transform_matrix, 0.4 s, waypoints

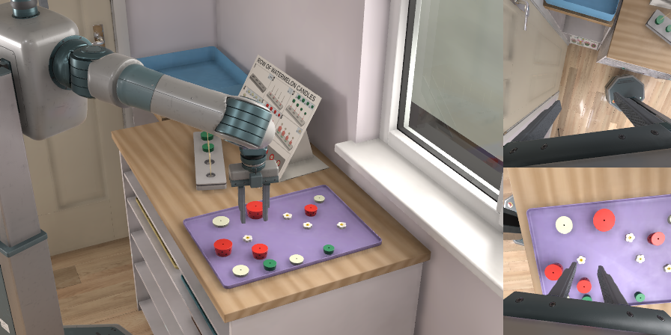R 377 -475 83, 0 1 -100, 80 -60 0, 51. L 384 545 435, 0 0 -100, 0 -100 0, 128. Base. Camera -868 -1659 1238, 63 60 -50, 69 -73 -1
right matrix: 0.599 0.801 0.004 0.377 0.801 -0.599 0.008 -0.475 0.009 -0.002 -1.000 0.083; gripper: 0.051
left matrix: 1.000 0.000 -0.002 0.384 0.000 -1.000 -0.002 0.545 -0.002 0.002 -1.000 0.435; gripper: 0.128
base: 0.000 0.000 0.000

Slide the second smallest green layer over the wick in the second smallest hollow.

right matrix: 0.594 0.804 0.004 0.309 0.804 -0.594 0.007 -0.595 0.008 -0.001 -1.000 0.052
left matrix: 1.000 0.000 -0.003 0.384 0.000 -1.000 -0.003 0.545 -0.003 0.003 -1.000 0.435
